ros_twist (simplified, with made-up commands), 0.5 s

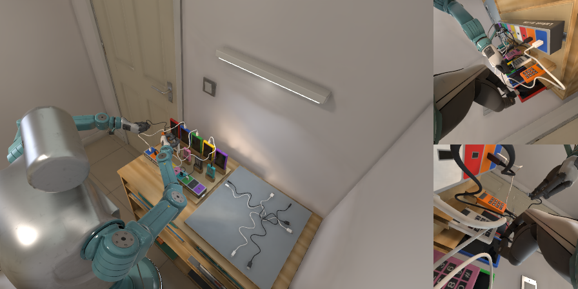R 650 167 950, 98 3 -21, 0 99 13, 0, tips 18 36 106, 19 53 107, 6 45 63. L 576 324 989, 96 0 -28, 0 100 0, 3, tips 16 -34 124, 16 -59 125, 6 -45 63. Base. Camera 29 -522 1843, 58 39 -71, 63 -77 9

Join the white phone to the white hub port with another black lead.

right_twist: {linear: {x: 0.000, y: 0.000, z: -0.007}, angular: {x: 0.00, y: 0.00, z: 0.00}}
right_gripper: {position: 0.000}
right_thumb: {thumb_x: 0.000, thumb_y: 0.000, thumb_z: 0.000}
right_index: {index_x: 0.000, index_y: 0.000, index_z: 0.000}
right_middle: {middle_x: 0.000, middle_y: 0.000, middle_z: 0.000}
left_twist: {linear: {x: 0.000, y: 0.000, z: 0.000}, angular: {x: 0.00, y: 0.00, z: 0.00}}
left_gripper: {position: 0.000}
left_thumb: {thumb_x: 0.000, thumb_y: 0.000, thumb_z: 0.000}
left_index: {index_x: 0.000, index_y: 0.000, index_z: 0.000}
left_middle: {middle_x: 0.000, middle_y: 0.000, middle_z: 0.000}
cmd_vel: {linear: {x: 0.000, y: 0.000}, angular: {z: 0.000}}
